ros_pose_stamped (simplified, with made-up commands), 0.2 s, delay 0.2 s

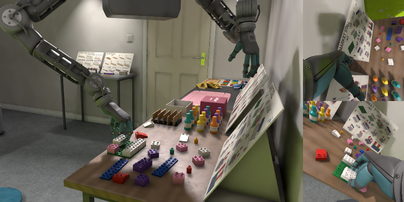R 245 -162 41, 0 0 -100, 70 71 0, 25, tips 14 26 124, 24 67 125, 6 67 125, -10 43 56. L 302 305 307, -46 0 -89, -89 0 46, 96, tips 15 12 123, 21 -106 124, 4 -106 125, -13 -107 122. Base. Camera 1121 -364 390, -91 34 -22, 34 94 2
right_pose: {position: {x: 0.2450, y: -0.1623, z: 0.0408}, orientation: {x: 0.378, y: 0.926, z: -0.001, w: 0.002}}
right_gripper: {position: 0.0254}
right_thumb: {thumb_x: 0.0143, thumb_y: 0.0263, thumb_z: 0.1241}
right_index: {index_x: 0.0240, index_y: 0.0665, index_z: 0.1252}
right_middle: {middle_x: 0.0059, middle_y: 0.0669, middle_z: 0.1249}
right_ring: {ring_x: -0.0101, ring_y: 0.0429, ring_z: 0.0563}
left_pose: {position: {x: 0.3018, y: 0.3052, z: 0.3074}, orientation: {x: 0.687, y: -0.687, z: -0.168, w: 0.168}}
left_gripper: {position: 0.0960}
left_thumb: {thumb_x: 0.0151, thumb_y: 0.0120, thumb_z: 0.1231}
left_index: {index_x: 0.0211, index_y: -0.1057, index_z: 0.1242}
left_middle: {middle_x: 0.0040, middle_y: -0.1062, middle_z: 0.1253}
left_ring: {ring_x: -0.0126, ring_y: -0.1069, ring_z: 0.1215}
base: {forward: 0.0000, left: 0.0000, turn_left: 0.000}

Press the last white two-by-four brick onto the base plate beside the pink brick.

right_pose: {position: {x: 0.2495, y: -0.1668, z: 0.0332}, orientation: {x: 0.383, y: 0.924, z: 0.010, w: -0.003}}
right_gripper: {position: 0.0104}
right_thumb: {thumb_x: 0.0179, thumb_y: 0.0594, thumb_z: 0.1111}
right_index: {index_x: 0.0216, index_y: 0.0489, index_z: 0.1192}
right_middle: {middle_x: 0.0053, middle_y: 0.0501, middle_z: 0.1181}
right_ring: {ring_x: -0.0101, ring_y: 0.0421, ring_z: 0.0568}
left_pose: {position: {x: 0.3018, y: 0.3051, z: 0.3074}, orientation: {x: 0.687, y: -0.687, z: -0.168, w: 0.168}}
base: {forward: -0.0001, left: 0.0001, turn_left: 0.000}
